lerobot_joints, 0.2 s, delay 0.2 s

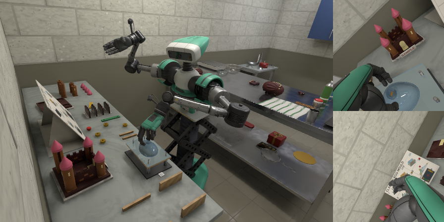R joints 95 55 -32 125 -119 83 -34, 495 -145 492, 62 78 -4, 73 -60 -33, 96, tips 15 -12 123, 21 106 124, 4 106 125, -13 107 122, -28 104 102. L joints 94 72 -77 121 58 -79 60, 523 280 120, 3 4 -100, -98 -20 -4, 44, tips 15 -17 124, 24 -76 125, 6 -76 125, -10 -41 65, -22 -39 59. Torso joints 207. Base. Camera 920 924 658, -55 -71 -45, -81 58 7
{"right_j1.pos": 94.9, "right_j2.pos": 55.2, "right_j3.pos": -32.2, "right_j4.pos": 124.5, "right_j5.pos": -118.7, "right_j6.pos": 83.2, "right_j7.pos": -33.8, "right_grip.pos": 100, "right_thumb_x.pos": 14.9, "right_thumb_y.pos": -12.0, "right_thumb_z.pos": 123.1, "right_index_x.pos": 21.1, "right_index_y.pos": 105.6, "right_index_z.pos": 124.2, "right_middle_x.pos": 3.9, "right_middle_y.pos": 106.3, "right_middle_z.pos": 125.3, "right_ring_x.pos": -12.5, "right_ring_y.pos": 106.7, "right_ring_z.pos": 121.6, "right_little_x.pos": -28.1, "right_little_y.pos": 104.4, "right_little_z.pos": 102.2, "left_j1.pos": 94.4, "left_j2.pos": 72.1, "left_j3.pos": -77.2, "left_j4.pos": 120.9, "left_j5.pos": 57.6, "left_j6.pos": -79.3, "left_j7.pos": 60.4, "left_grip.pos": 46, "left_thumb_x.pos": 15.0, "left_thumb_y.pos": -17.1, "left_thumb_z.pos": 124.2, "left_index_x.pos": 23.9, "left_index_y.pos": -76.4, "left_index_z.pos": 125.2, "left_middle_x.pos": 6.3, "left_middle_y.pos": -76.5, "left_middle_z.pos": 125.3, "left_ring_x.pos": -9.8, "left_ring_y.pos": -40.7, "left_ring_z.pos": 65.2, "left_little_x.pos": -21.7, "left_little_y.pos": -39.4, "left_little_z.pos": 58.6, "t1.pos": 207.2, "forward.pos": 0.0, "left.pos": 0.0, "turn_left.pos": 0.0}

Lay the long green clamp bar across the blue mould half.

{"right_j1.pos": 95.8, "right_j2.pos": 54.8, "right_j3.pos": -32.2, "right_j4.pos": 124.1, "right_j5.pos": -118.5, "right_j6.pos": 83.7, "right_j7.pos": -34.0, "right_grip.pos": 100, "right_thumb_x.pos": 14.9, "right_thumb_y.pos": -12.0, "right_thumb_z.pos": 123.1, "right_index_x.pos": 21.1, "right_index_y.pos": 105.6, "right_index_z.pos": 124.3, "right_middle_x.pos": 3.9, "right_middle_y.pos": 106.3, "right_middle_z.pos": 125.3, "right_ring_x.pos": -12.6, "right_ring_y.pos": 106.7, "right_ring_z.pos": 121.6, "right_little_x.pos": -28.2, "right_little_y.pos": 104.3, "right_little_z.pos": 102.2, "left_j1.pos": 101.2, "left_j2.pos": 71.3, "left_j3.pos": -77.3, "left_j4.pos": 119.7, "left_j5.pos": 62.6, "left_j6.pos": -83.0, "left_j7.pos": 58.2, "left_grip.pos": 47, "left_thumb_x.pos": 15.1, "left_thumb_y.pos": -16.9, "left_thumb_z.pos": 124.1, "left_index_x.pos": 23.8, "left_index_y.pos": -76.1, "left_index_z.pos": 125.1, "left_middle_x.pos": 6.3, "left_middle_y.pos": -76.3, "left_middle_z.pos": 125.2, "left_ring_x.pos": -9.8, "left_ring_y.pos": -39.8, "left_ring_z.pos": 66.1, "left_little_x.pos": -21.4, "left_little_y.pos": -39.5, "left_little_z.pos": 59.0, "t1.pos": 204.0, "forward.pos": 0.0, "left.pos": 0.0, "turn_left.pos": 0.0}
